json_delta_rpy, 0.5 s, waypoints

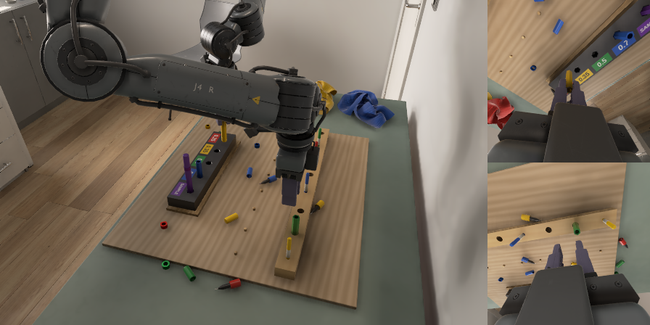R 310 -173 923, 1 1 -100, 0 -100 -1, 27. L 81 55 940, -1 1 -100, -82 -57 0, 12. Base. Camera 397 -755 1426, -25 77 -59, 95 30 -1

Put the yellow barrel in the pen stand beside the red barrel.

{"right": {"position": {"x": 18.4, "y": -19.9, "z": -7.2}, "rotation": {"roll": -0.1, "pitch": -0.1, "yaw": 0.0}}, "left": {"position": {"x": -20.1, "y": -12.8, "z": -7.5}, "rotation": {"roll": -0.2, "pitch": 0.0, "yaw": -4.4}, "grip": 0.00}}
